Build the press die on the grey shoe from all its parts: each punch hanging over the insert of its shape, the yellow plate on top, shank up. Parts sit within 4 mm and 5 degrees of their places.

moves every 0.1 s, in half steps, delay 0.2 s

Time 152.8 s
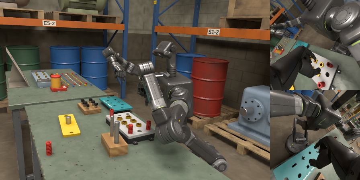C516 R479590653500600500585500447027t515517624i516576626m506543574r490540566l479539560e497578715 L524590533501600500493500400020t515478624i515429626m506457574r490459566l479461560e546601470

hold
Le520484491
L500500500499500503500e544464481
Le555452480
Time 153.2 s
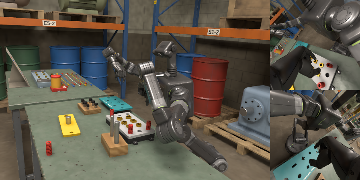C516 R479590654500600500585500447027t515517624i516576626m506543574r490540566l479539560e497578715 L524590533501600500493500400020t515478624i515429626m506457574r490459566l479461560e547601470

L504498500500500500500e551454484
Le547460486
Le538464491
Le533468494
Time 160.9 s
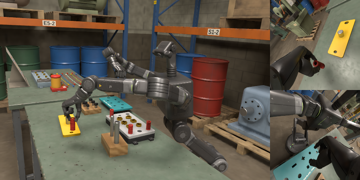C516 R479590653500600500585500447027t515517624i516576626m506543574r490540566l479539560e497578715 L434607506499600499597501475010t515472624i515438626m506456563r490458557l478459552e533557482

L579498601501546497500
L581498600501548497500e511500494
L581500600502548499500
L582498602502548499500
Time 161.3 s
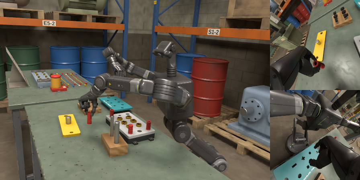C516 R479590653500600500585500447027t515517624i516576626m506543574r490540566l479539560e497578715 L450607528499600499583500444010t515472624i515438626m506455562r490458556l478458551e539558478

L582500602502546499500
L579498601502546499500e482494512
L580498602501548497500e475488518
L582498602501548497500e468488524
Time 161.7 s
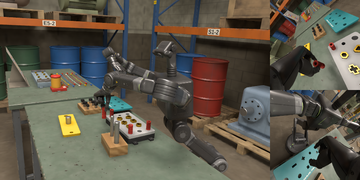C516 R479590654500600500585500447027t515517624i516576626m506543574r490540566l479539560e497578715 L467607548499600499560500420010t515472624i515438626m506455562r490458556l478458551e539558478

L581500600502546499500e461490530
L578500599502546499500e455488535
L577504597502544499500
L570512588502540499500
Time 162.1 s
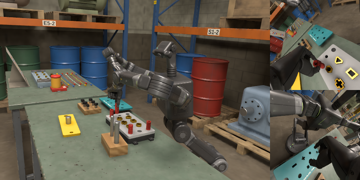C516 R479590654500600500585500447027t515517624i516576626m506543574r490540566l479539560e497578715 L485607572499600500526500403010t515472624i515438626m506455562r490458556l478458551e531554485

L546530557502526499500
L522542524502512499500
L507530505
L504510498
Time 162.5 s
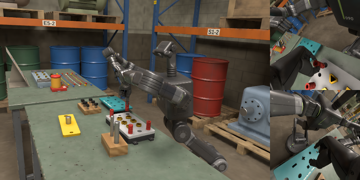C516 R479590654500600500585500447027t515517624i516576626m506543574r490540566l479539560e497578715 L497612587500600500502500400010t515472624i515438626m506455562r490458556l478458551e522555492

Le503494501
hold
hold
hold
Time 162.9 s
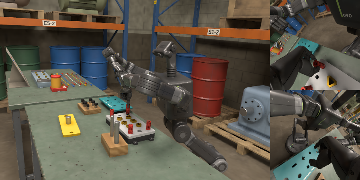C516 R479590654500600500585500447027t515517624i516576626m506543574r490540566l479539560e497578715 L497614587500600500501500400010t515472624i515438626m506455562r490458556l478458551e522555492

hold
hold
L503498496
hold
hold
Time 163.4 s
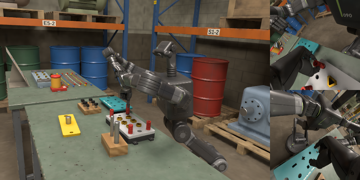C516 R479590654500600500585500447027t515517624i516576626m506543574r490540566l479539560e497578715 L497614588500600500501500400010t515472624i515438626m506455562r490458556l478458551e522555492

hold
L502500499
L502502499
L502506499
L503508501
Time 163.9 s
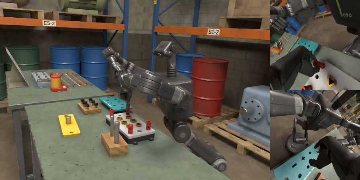C516 R479590654500600500585500447027t515517624i516576626m506543574r490540566l479539560e497578715 L497615587500600500501500400010t515472624i515438626m506455562r490458556l478458551e522555491

L503508501
L502508499
L504510498
L504510498
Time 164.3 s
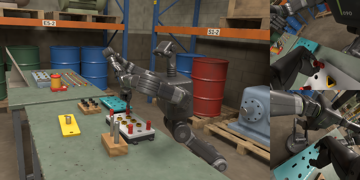C516 R479590654500600500585500447027t515517624i516576626m506543574r490540566l479539560e497578715 L497617587500600500501500400010t515472624i515438626m506455562r490458556l478458551e521556492

L502508499
L502508499
hold
hold
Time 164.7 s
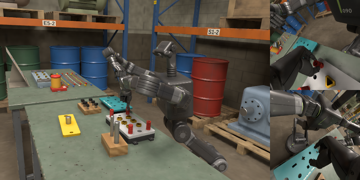C516 R479590654500600500585500447027t515517624i516576626m506543574r490540566l479539560e497578715 L497619587500600500501500400010t515472624i515438626m506455562r490458556l478458551e521557492

Li502512496r500499499
Lt501489497i502510497m500501502
Lt500503501i500493501m499503516r500500501
Lt500522502i504472502m498485548r500501504l500500501
Lt499535500i504465500m498453558r500503505l501502503
Lt500533498i505473499m499437543r500501505l501501505
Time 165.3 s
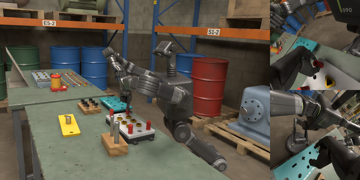C516 R479590654500600500585500447027t515517624i516576626m506543574r490540566l479539560e497578715 L497620587500600500501500400012t515473625i516434627m506459572r490458556l478458551e521557492

Li506482497m501452517l501502506
Lt500510498i504489498m502477502r500500502
Lm502492500r500500502l500502503
Lr500500502l500500502
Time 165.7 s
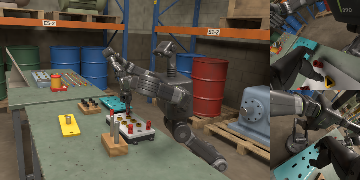C516 R479590654500600500585500447027t515517624i516576626m506543574r490540566l479539560e497578715 L497620587500600500501500400091t515508624i521401626m505401626r490459562l479460556e521557492

Lt500498501i500502501m500501500r500500503
Lt500493502i500508501m500508500
Lt500487501i500512500m500511499
Lt500488501i500511500m500511500
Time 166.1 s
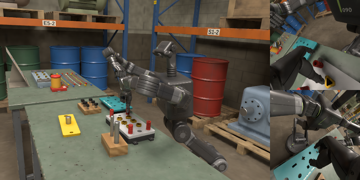C516 R479590654500600500585500447027t515517624i516576626m506543574r490540566l479539560e497578715 L497620587500600500501500400096t515511623i523396625m506395626r490459565l478461559e521557492

L501494497t501491500i501510500m500511500
L501472497i501512500m500512500
L501444497i500511500m500512500e513478502
L501422493t500498498i500511500m500512500e521470498
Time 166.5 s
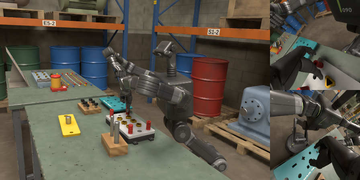C516 R479590654500600500585500447027t515517624i516576626m506543574r490540566l479539560e497578715 L497619587500600500501500400074t515498626i523410626m506408626r490459566l479461560e521557492

L500410484t499492499i500511500m500512500
L497412465500498500500t499490500i500505500m500505500
L491420446t500488500i500504500m500505500
L484436420500496500500t500489500i500502500e546506464
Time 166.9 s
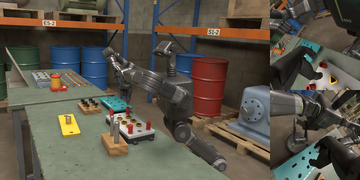C516 R479590654500600500585500447027t515517624i516576626m506543574r490540566l479539560e497578715 L497603585500600500501500400051t515491624i524426626m506425626r490459566l479461560e527552489

L480454399500494500500t500499500i500503500e555516455
L479474389500494500500t500501500i500501500e551530455
L478488383500494500500t500496500e550534457
L477498381497494499500t500493499i500502499m500503499e545534465
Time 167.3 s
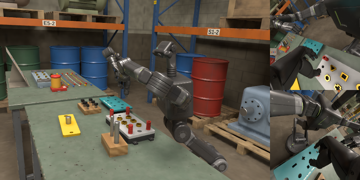C516 R479590654500600500585500447027t515517624i516576626m506543574r490540566l479539560e497578715 L493591568500600501505501400039t515482625i524429626m506428626r490459566l479461560e538556480

L476500383497494499500t500498500i500499500m500501500e541530471
L476500383497494499500t500499500i500499500e537528476
L476498383498494501500m500499500e531522481
L477500381498494501500t500499500m500499500e526522484
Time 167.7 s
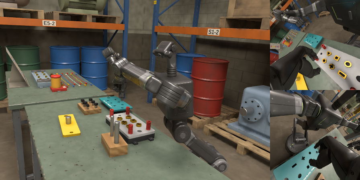C516 R479590653500600500585500447027t515517624i516576626m506543574r490540566l479539560e497579715 L488590543500600501509501400034t515479624i524429625m506430625r490459566l479461560e547562473

L476500383500494500500e515518490
L477508390499494498500e508514494
L479516402497496499500e504512495
L487530434e506516494
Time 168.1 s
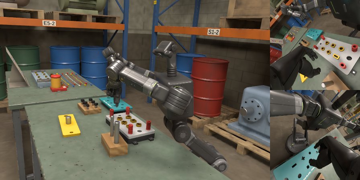C516 R479590653500600500585500447027t515517624i516576626m506543574r490540566l479539560e497579715 L483590518500600502513502401035t515478624i524429625m506429625r490459566l479461560e552567470

L496542471498498501500e508518494
L499534494e509512495
hold
hold
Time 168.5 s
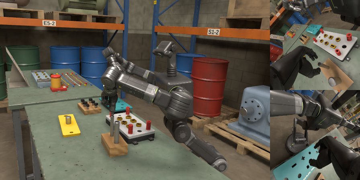C516 R479590653500600500585500447027t515517624i516576626m506543574r490540566l479539560e497578715 L480597506500600501515501401035t515478624i524429625m506429625r490459566l479461560e553570469

hold
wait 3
L502498504
hold
hold
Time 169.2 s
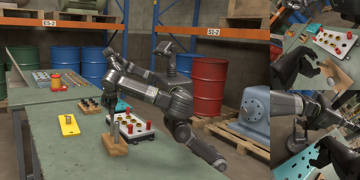C516 R479590653500600500585500447027t515517624i516576626m506543574r490540566l479539560e497578715 L480598506500600500515501401035t515478624i524429625m506429625r490459566l479461560e553570469

hold
L503510501t500495500i500505500m500504500
L503524501m500505500
L503528501t500495500i500505500m500505500
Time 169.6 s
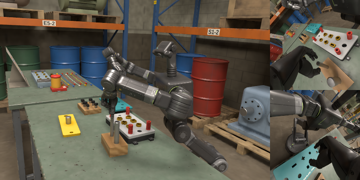C516 R479590653500600500585500447027t515517624i516576626m506543574r490540566l479539560e497578715 L480599507500600500515500401033t515477624i524429625m506429625r490459566l479461560e553570469

L503524501t500496500i500505500m500505500
L503512501t500496500i500505500m500505500
Lt500496500i500505500m500505500
L501498502t500496500i500505500m500505500
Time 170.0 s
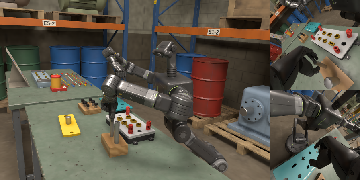C516 R479590653500600500585500447027t515517624i516576626m506543574r490540566l479539560e497578715 L480604507500600501515501401020t515471624i524436625m506436625r490459566l479461560e554572468

Lt500496500i500505500m500505500
Lt500496500i500506500m500505500
Lt500499500i500501500m500501500
L503498501497500499500t500491497i499504498m500503498r500500499l500500499
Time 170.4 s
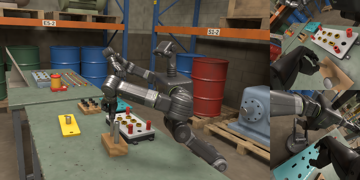C516 R479590653500600500585500447027t515517624i516576626m506543574r490540566l479539560e497578715 L480604507500600500515501401012t515468625i524441626m506441626r490459566l479461560e554572468

Lt501483494i498506497m500506496r500500497l500500497
L503498501500500500500t502479492i498510496m499509495l501500497
Lt502481493r500500497
Lm499510496r500500497l501499498
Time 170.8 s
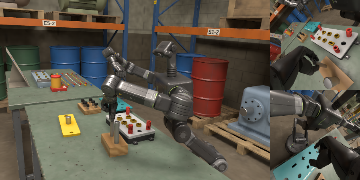C516 R479590653500600500585500447027t515517624i516576626m506543574r490540566l479539560e497578715 L480604507500600499515499401010t515466624i524442625m506442625r490459564l478461558e554572469

Li497511496l501499498
L501496502r500500497l500500498
L501488502l500500498
L501478502r500499497l500500498
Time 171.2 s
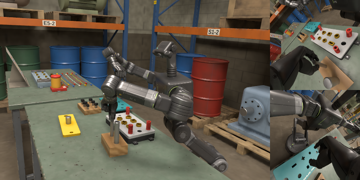C516 R479590653500600500585500447027t515517624i516576626m506543574r490540566l479539560e497578715 L480604507500600500515500401009t515466624i524442625m505442625r490459560l479460555e554572468

L501464502
L501454502r500499498l500499498
L502438504
L503430505e488468511
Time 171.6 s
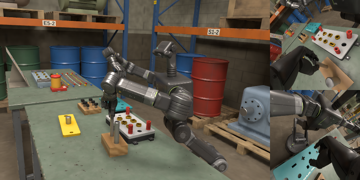C516 R479590653500600500585500447027t515517624i516576626m506543574r490540566l479539560e497578715 L480600507500600500515500401009t515466624i523442625m505442625r490459558l479460553e553571469

L504440512r500499499l500499499
L503460519
L505480534
L506490549500498500500
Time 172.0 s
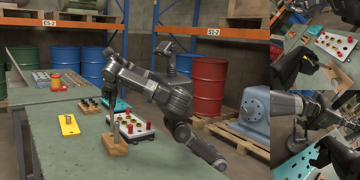C516 R479590653500600500585500447027t515517624i516576626m506543574r490540566l479539560e497578715 L480588508500600500516500401009t515466624i523442625m505442625r490458556l478458551e551566471

L507496569500496500500
L508496587500496500500
L508496604500496500500e483482511
L509496615500494500500e479474516
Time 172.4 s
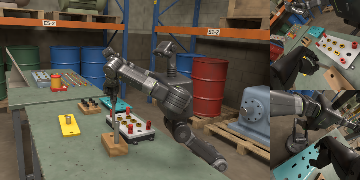C516 R479590653500600500585500447027t515517624i516576626m506543574r490540566l479539560e497578715 L481587522500600499517499402009t515466624i523442625m505442625r490458556l478458551e549564472

L510496620501494502500e473470521
L510496620503494501500e465466528
L510498620502494499500
L510496617
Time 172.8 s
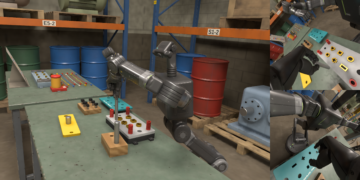C516 R479590653500600500585500447027t515517624i516576626m506543574r490540566l479539560e497578715 L483587544500600499521499402009t515466624i523442625m505442625r490458556l478458551e545560475

L510498608501496502500e458464541
L509498597501494502500t501482494r499499499e464464542
L508504579e470472537
L505514561e473482530
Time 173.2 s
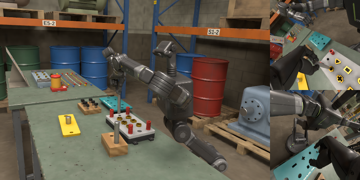C516 R479590654500600500585500447027t515517624i516576626m506543574r490540566l479539560e497578715 L485587570500600499525499403009t515466624i523442625m505442625r490458556l478458551e534550485

L503528539503498501500e482494517
L503538523
L503526510
L504506503
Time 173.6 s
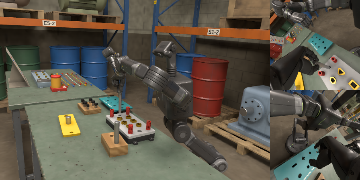C516 R479590654500600500585500447027t515517624i516576626m506543574r490540566l479539560e497578715 L485592579500600500526500404009t515466624i523442625m505442625r490457556l478458551e530548490

hold
L504496498
hold
hold
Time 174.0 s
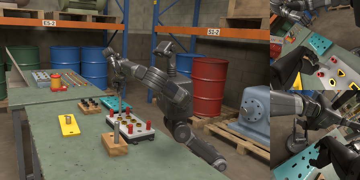C516 R479590654500600500585500447027t515517624i516576626m506543574r490540566l479539560e497578715 L485594580500600500526500404009t515466624i523442625m505442625r490457556l478458551e529549490

hold
L503498496
Lt500482494
hold
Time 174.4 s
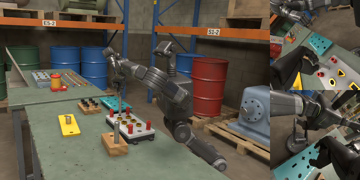C516 R479590654500600500585500447027t515517624i516576626m506543574r490540566l479539560e497578715 L485594580500600500526500404009t515466624i523442625m505442625r490457556l478458551e529549490

hold
L502496499
L500498500
L497502499
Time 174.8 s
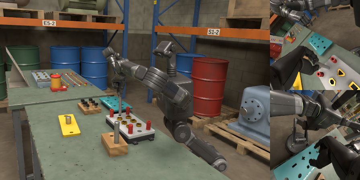C516 R479590654500600500585500447027t515517624i516576626m506543574r490540566l479539560e497578715 L485595580500600500526500404009t515466624i523442625m505442625r490457556l478458551e529549489

L497506499
L500506500
L504506500
L504508500
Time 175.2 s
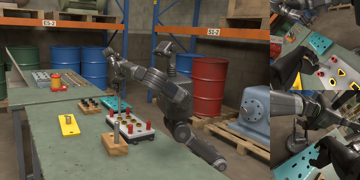C516 R479590654500600500585500447027t515517624i516576626m506543574r490540566l479539560e497578715 L484596580500600500526500404009t515466624i523442625m505442625r490457556l478458551e528550490

L504508498
L504508498
L504508498
L504508498
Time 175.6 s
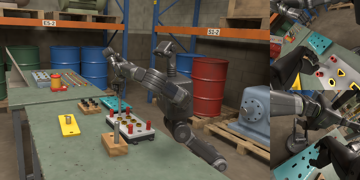C516 R479590654500600500585500447027t515517624i516576626m506543574r490540566l479539560e497578715 L485599580500600500526500404009t514466624i523442625m505442625r490457556l478458551e528551489

L504508498
L502508499
L502508499
L504508498
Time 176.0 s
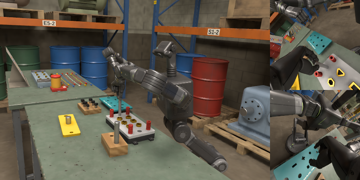C516 R479590654500600500585500447027t515517624i516576626m506543574r490540566l479539560e497578715 L485601580500600500526500404009t514466624i523442625m505442625r490457556l478458551e528552489

L504508498e501496502
L504508498
L503508501
L502508499
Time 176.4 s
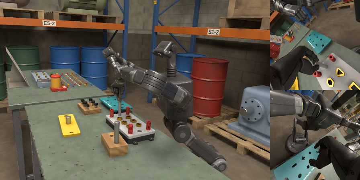C516 R479590654500600500585500447027t515517624i516576626m506543574r490540566l479539560e497578715 L485603580500600500526500404009t514466624i523442625m505442625r490457556l478458551e528552489

L502502499
hold
hold
L502498499t500491497i499505498m500505498
Lt501500500i500500501m500501500
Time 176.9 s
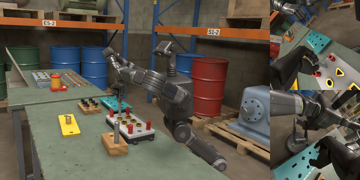C516 R479590654500600500585500447027t515517624i516576626m506543574r490540566l479539560e497578715 L485605580500600500526500404010t515467624i524441626m505442625r490457556l478458551e527552489

Lt500501500i500499500m500499500
L504492498t500501500i500498500m500498500
L504466498t500501499i500498499m500497499
L502436492t500502500i500497500m500497500
L503428464t500508500i500491500m500491500r500502504l501502502
L505440429500502500500t500513500i500487500m500487500l500501503e542504468
L504464398500504500500i500489500m501488500r500502507l501502506e554522453
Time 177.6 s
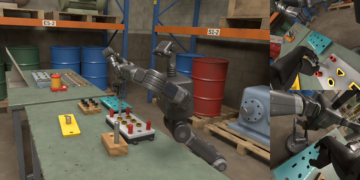C516 R479590654500600500585500447027t515517624i516576626m506543574r490540566l479539560e497578715 L485596579500600500526500403016t515469624i524438626m505438625r490457556l478458551e530551487

L506486379500504500500t500506500l500500504e559538448
L505498370500506500500r500500504l500500502e559550448
L505500370l500500502e559542457
L506498372497504499500r500500502
